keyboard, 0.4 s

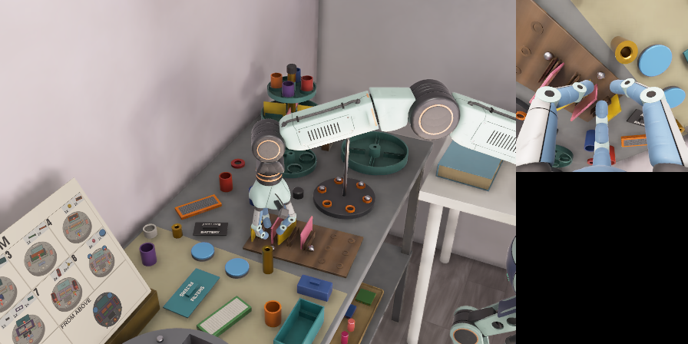R -1 944 1090, 0 100 0, -98 0 19, 27, tips 0 -21 146, 18 10 147, -19 11 147. Base. Camera 1025, -2 58 81, 100 3 0

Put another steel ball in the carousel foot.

> d1 f13
